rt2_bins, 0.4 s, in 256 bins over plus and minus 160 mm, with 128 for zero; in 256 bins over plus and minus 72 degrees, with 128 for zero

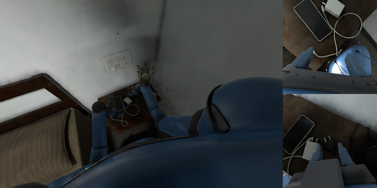R 608 -125 661, 37 37 -85, 71 -71 0, 48. L 442 67 704, 15 -24 -96, -76 -65 5, 94. Base. Camera 96 -25 1426, 51 -20 -84, -36 -93 0

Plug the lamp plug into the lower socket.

0 130 131 124 126 129 136 124 128 128 128 128 128 128 0 128 128 128
